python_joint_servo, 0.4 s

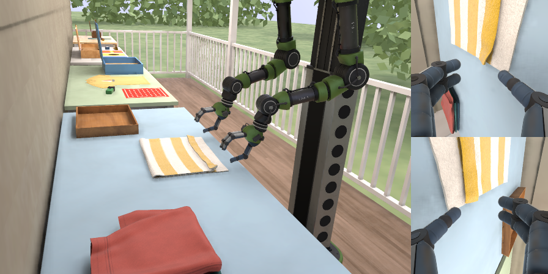R joints -13 -22 98 -4 -62 15, 438 -175 75, 82 -1 -57, 57 0 82, 53, tips 0 -36 146, 12 35 146, -12 35 147. L joints -9 -22 98 -2 -61 10, 438 185 74, 82 -1 -57, -57 0 -82, 53, tips 0 36 146, 12 -35 147, -12 -35 146. Torso joints 797. Base. Camera 937 1381 598, -30 -89 -34, -95 30 4
right.servo_j([-0.220, -0.378, 1.714, -0.071, -1.081, 0.253])
right.gripper.move(0.053)
right.move_thumb(0.000, -0.036, 0.146)
right.move_index(0.012, 0.035, 0.146)
right.move_middle(-0.012, 0.035, 0.147)
left.servo_j([-0.160, -0.385, 1.714, -0.041, -1.064, 0.172])
left.gripper.move(0.053)
left.move_thumb(0.000, 0.036, 0.146)
left.move_index(0.012, -0.035, 0.147)
left.move_middle(-0.012, -0.035, 0.146)
torso.move(0.797)
base.move(0.000, 0.000, 0.000)

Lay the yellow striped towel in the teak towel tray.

right.servo_j([-0.227, -0.408, 1.785, -0.072, -1.122, 0.257])
left.servo_j([-0.165, -0.414, 1.787, -0.041, -1.107, 0.175])
left.move_middle(-0.012, -0.034, 0.146)
